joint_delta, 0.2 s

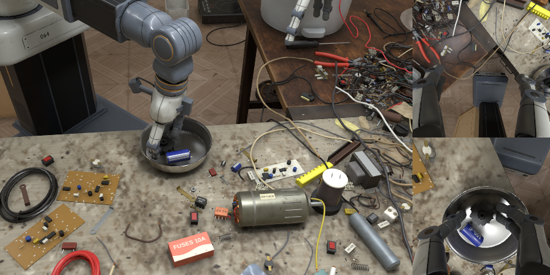R joints 1 87 109 -2 -95 -108, 546 -187 34, -13 -4 -99, -30 95 0, 53, tips 0 -36 145, 12 35 146, -12 35 146. L joints -2 104 212 0 -104 92, 664 152 206, 0 0 -100, 0 -100 0, 126, tips 0 75 145, 12 -74 147, -12 -74 147. Torso joints 475. Camera 970 -624 617, -43 59 -69, 79 61 4

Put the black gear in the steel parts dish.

R498520499497482506501t500500500i500500500m500500500
